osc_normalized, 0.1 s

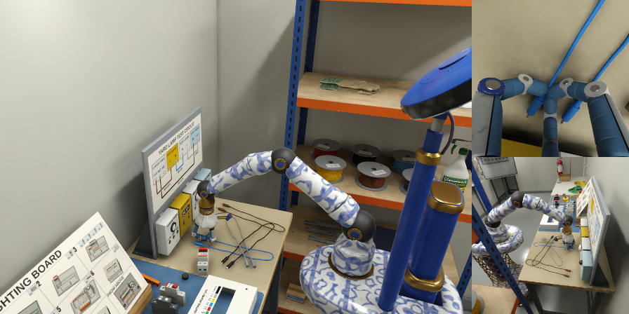R 628 1 -2, 1 0 -100, 7 100 0, 0, tips 0 -13 131, 2 2 131, -8 5 131. Base. Camera 119 1094 1013, 30 -84 -46, -94 -34 1

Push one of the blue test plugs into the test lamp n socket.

[0.000, 0.000, 0.000, 0.000, 0.000, 0.000, 1.00, 0.000, 0.000, 0.000, 0.000, 0.000, 0.000, 0.000, 0.000, 0.000, 0.000, 0.000, 0.000]
